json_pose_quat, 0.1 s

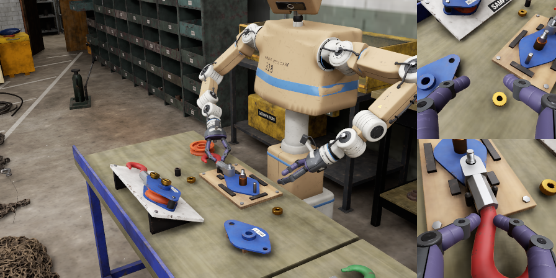R 347 -58 44, 30 75 -59, 94 -35 2, 15, tips 0 -16 145, 0 16 146. L 358 386 156, 54 -62 -58, -75 -66 1, 41, tips 0 29 146, 0 -28 147. Base. Camera 1145 1408 807, -42 -82 -37, -88 47 -4
{"right": {"position": [0.347, -0.058, 0.044], "rotation": [0.249, -0.730, -0.511, -0.379], "gripper": 0.015, "thumb": [0.000, -0.016, 0.145], "index": [0.000, 0.016, 0.146]}, "left": {"position": [0.358, 0.386, 0.156], "rotation": [0.194, 0.810, -0.364, 0.418], "gripper": 0.041, "thumb": [0.000, 0.029, 0.146], "index": [0.000, -0.028, 0.147]}, "base": [0.000, 0.000, 0.000]}

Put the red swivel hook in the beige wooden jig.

{"right": {"position": [0.336, -0.093, 0.067], "rotation": [0.239, -0.741, -0.497, -0.384], "gripper": 0.030, "thumb": [0.000, -0.024, 0.146], "index": [0.000, 0.023, 0.146]}, "left": {"position": [0.375, 0.331, 0.145], "rotation": [0.193, 0.810, -0.364, 0.418], "index": [0.000, -0.029, 0.146]}}
